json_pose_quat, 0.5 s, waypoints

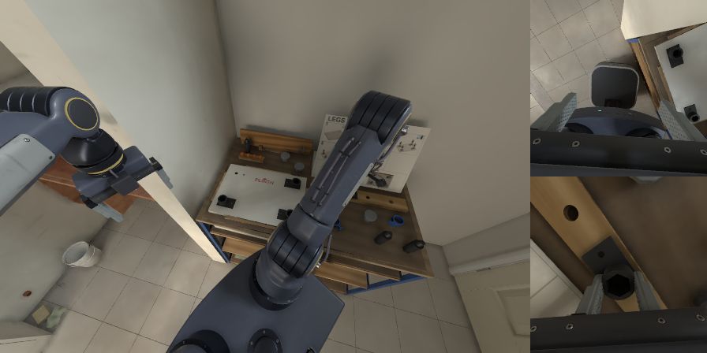R 59 -636 52, -1 0 -100, 0 100 0, 38. L 377 -15 366, 0 0 -100, 0 -100 0, 110. Base. Head -46 52. Camera 23 -57 727, 42 -44 -79, -73 -69 0
{"right": {"position": [0.059, -0.636, 0.052], "rotation": [0.004, 0.000, -1.000, 0.000], "gripper": 0.038}, "left": {"position": [0.377, -0.015, 0.366], "rotation": [0.001, -1.000, 0.000, 0.001], "gripper": 0.110}, "base": [0.000, 0.000, 0.000], "head": [-0.811, 0.909]}

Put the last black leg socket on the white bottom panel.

{"right": {"position": [0.114, -0.615, 0.090], "gripper": 0.032}, "left": {"rotation": [0.000, -1.000, 0.000, 0.000]}, "base": [0.000, 0.000, 0.001], "head": [-0.810, 0.908]}
